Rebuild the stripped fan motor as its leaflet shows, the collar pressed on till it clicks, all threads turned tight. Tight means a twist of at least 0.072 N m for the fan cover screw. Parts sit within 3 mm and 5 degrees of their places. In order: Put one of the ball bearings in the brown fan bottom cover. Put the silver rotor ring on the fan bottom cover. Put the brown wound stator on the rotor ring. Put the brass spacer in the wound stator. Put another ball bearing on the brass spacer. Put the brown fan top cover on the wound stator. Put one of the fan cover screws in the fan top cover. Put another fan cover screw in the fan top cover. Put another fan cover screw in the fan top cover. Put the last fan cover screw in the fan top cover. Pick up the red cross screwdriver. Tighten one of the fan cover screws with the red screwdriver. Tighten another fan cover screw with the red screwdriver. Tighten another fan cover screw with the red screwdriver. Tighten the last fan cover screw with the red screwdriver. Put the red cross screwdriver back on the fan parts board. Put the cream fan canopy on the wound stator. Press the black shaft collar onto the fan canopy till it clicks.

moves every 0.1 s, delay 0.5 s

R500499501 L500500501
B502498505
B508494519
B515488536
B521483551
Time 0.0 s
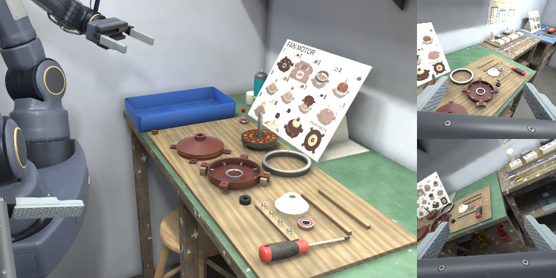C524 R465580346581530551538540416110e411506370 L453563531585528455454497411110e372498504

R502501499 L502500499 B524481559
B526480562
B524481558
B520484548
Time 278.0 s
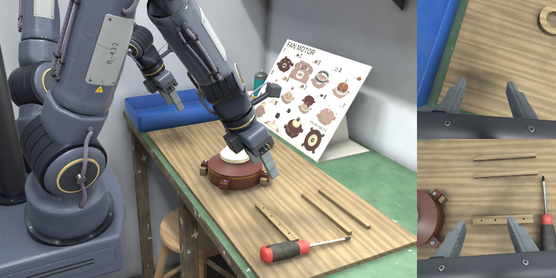C524 R528613453543588520542500409060e471503400 L472616561539588526554500416058e395507543

R502500490
hold
hold
hold
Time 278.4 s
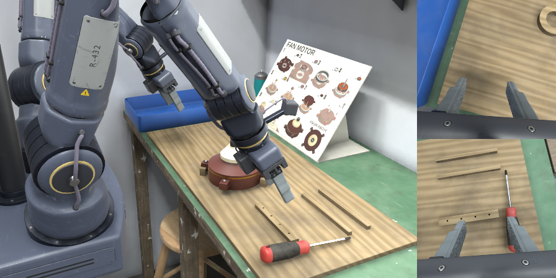C524 R532615434545588515531500405060e467503393 L472616561539588526554500416058e395507543

hold
hold
hold
hold
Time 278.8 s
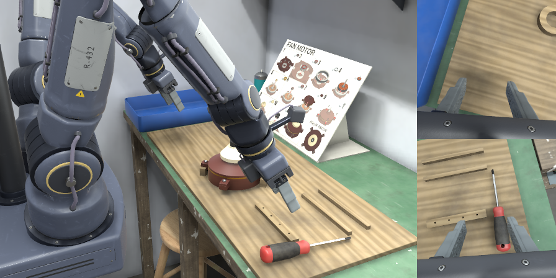C524 R534616428545588514529500404060e467503391 L472616561539588526555500416058e395507543

hold
hold
hold
hold
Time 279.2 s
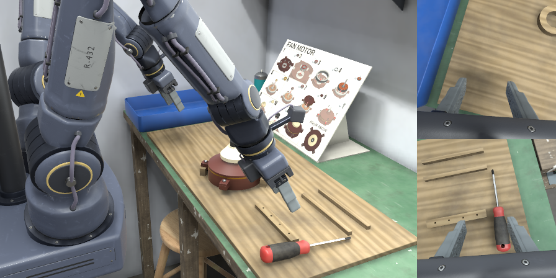C524 R534615429545588514529500404060e467503391 L472616561539588526554500416058e395507543

hold
hold
hold
hold
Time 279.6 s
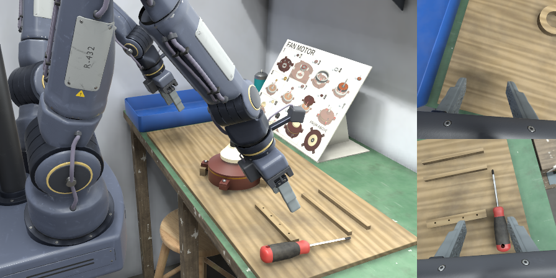C524 R534615429545588513529500404060e467503391 L472616561539588526554500416058e395507543

done
